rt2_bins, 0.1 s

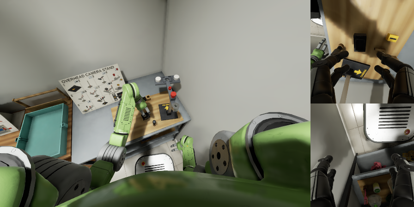R 216 -249 647, 0 0 -100, 0 100 0, 126, tips 18 -74 147, 18 74 147, -18 74 147, -18 -74 147. L 458 22 1001, 9 -20 -98, 93 36 1, 61, tips 19 39 147, 18 -38 146, -18 -38 146, -18 38 146. Base. Head -7 59. Camera 99 -9 1660, 51 -7 -85, -13 -99 0

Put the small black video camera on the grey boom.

0 128 128 128 128 128 128 0 128 128 128 128 128 128 128 128 128 128 128 128 124 133 121 128 128 128 132 128 128 128 128 128 128 128 128 128 128 128 128 128 128 128 128 128
